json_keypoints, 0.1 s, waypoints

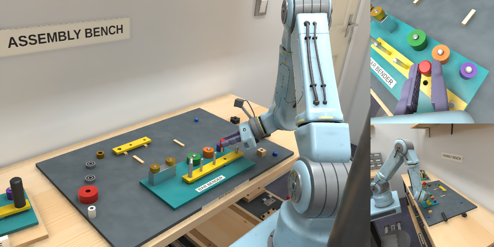R 440 -153 93, 62 61 -49, 70 -71 1, 16. Base. Camera -161 614 622, 64 -63 -44, -68 -73 5
{"arm": {"points": [365.0, -225.7, 152.5, 427.4, -140.1, 93.3, 452.5, -165.6, 93.6]}, "base": [0.0, 0.0, 0.000]}

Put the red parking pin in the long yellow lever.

{"arm": {"points": [350.9, -226.5, 147.2, 415.9, -143.4, 88.3, 435.7, -163.3, 88.6]}, "base": [0.0, 0.2, 0.000]}
